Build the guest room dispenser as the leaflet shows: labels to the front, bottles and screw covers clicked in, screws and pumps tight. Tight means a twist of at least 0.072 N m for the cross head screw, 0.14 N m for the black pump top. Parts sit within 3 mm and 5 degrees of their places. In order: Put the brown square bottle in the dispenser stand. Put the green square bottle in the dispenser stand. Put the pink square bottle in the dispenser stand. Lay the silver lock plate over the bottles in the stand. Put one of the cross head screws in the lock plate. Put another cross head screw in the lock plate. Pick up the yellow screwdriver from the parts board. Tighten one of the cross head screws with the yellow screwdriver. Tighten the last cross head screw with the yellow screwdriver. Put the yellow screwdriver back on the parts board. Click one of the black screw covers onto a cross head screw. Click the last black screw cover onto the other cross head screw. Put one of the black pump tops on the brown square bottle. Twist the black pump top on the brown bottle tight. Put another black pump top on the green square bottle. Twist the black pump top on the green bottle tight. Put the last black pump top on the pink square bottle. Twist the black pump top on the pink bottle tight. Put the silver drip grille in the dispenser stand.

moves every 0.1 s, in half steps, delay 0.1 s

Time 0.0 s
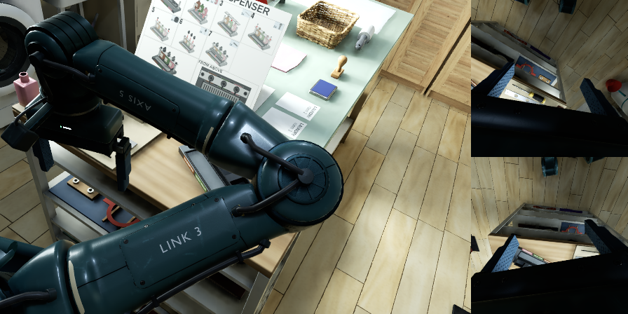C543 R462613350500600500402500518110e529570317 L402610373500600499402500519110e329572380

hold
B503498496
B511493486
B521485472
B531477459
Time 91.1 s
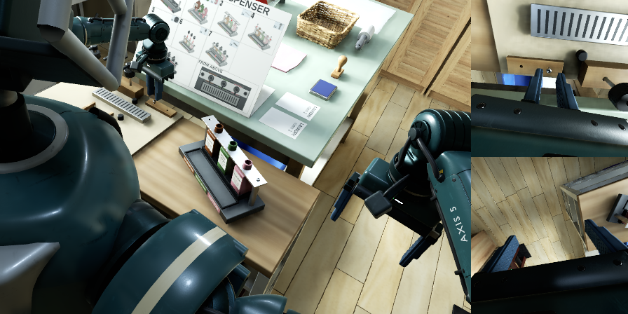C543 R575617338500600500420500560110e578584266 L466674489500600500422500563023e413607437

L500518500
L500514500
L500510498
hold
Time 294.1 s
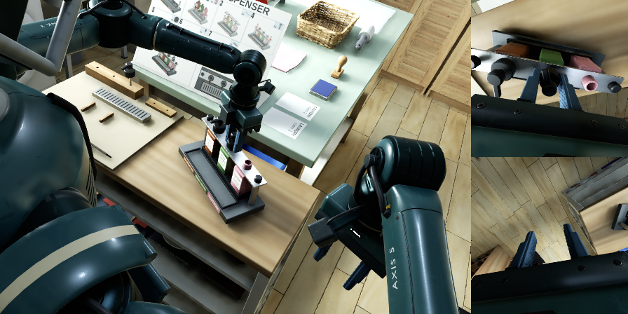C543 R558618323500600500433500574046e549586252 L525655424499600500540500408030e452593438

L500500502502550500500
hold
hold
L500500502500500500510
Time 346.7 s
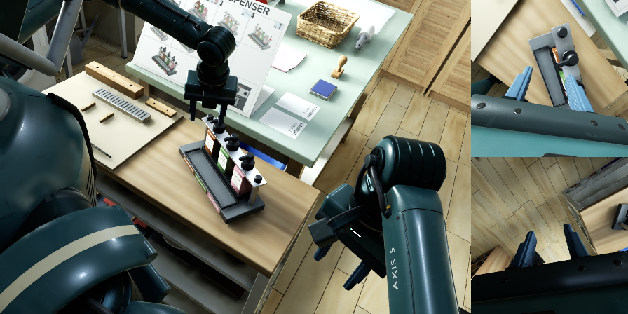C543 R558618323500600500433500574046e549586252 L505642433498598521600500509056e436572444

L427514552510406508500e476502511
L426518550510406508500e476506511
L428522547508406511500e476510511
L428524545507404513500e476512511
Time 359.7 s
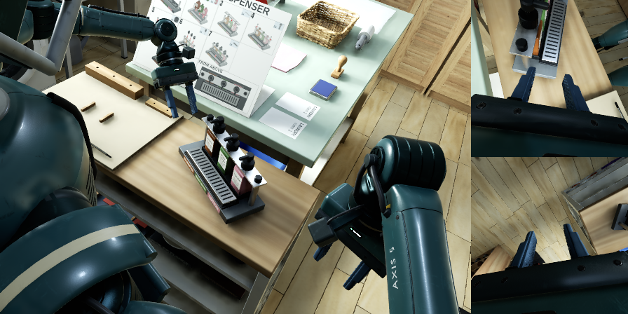C543 R558618323500600500433500574046e549586252 L492655452537571440415500448050e405603453

L489462516
L496482509
hold
hold
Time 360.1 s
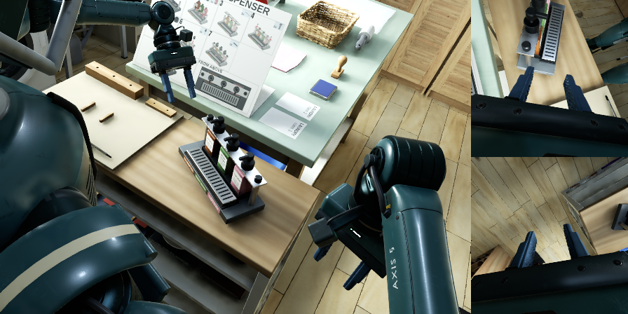C543 R558618323500600500433500574046e549586252 L490648455537571440415500448050e404600453

hold
hold
hold
hold
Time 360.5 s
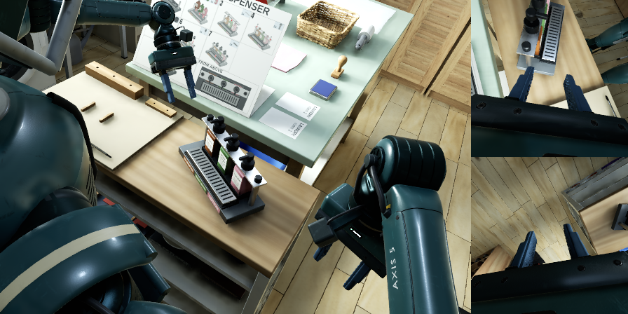C543 R558618323500600500433500574046e549586252 L490648455537571440415500448050e404600453

hold
hold
hold
hold
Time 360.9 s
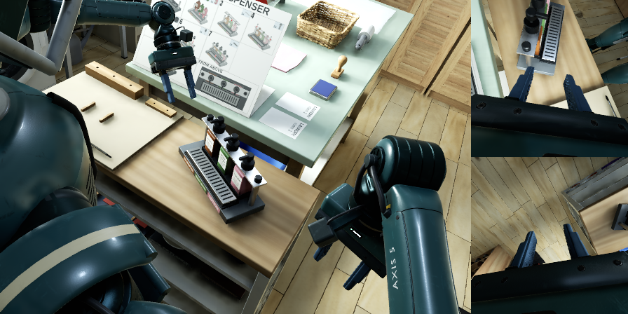C543 R558618323500600500433500574046e549586252 L490648455537571440415500448050e404600453

done
